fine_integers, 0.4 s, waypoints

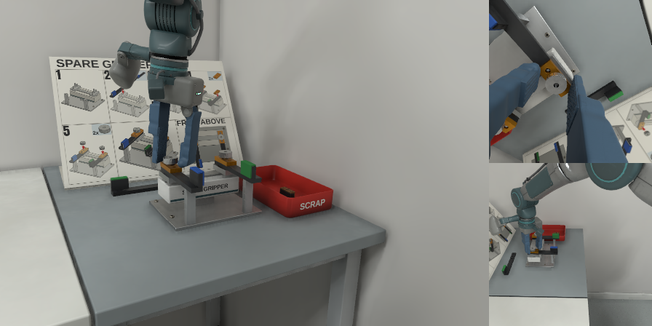R 671 -328 101, 9 8 -99, 68 72 12, 40. Base. Camera -23 -195 280, 89 -38 -26, -39 -92 3
67132,-32850,10063,11341,28699,1687,4008,0,0,0

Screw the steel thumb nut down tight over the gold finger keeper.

66194,-32829,10072,3434,30958,1840,8,13,1,-1
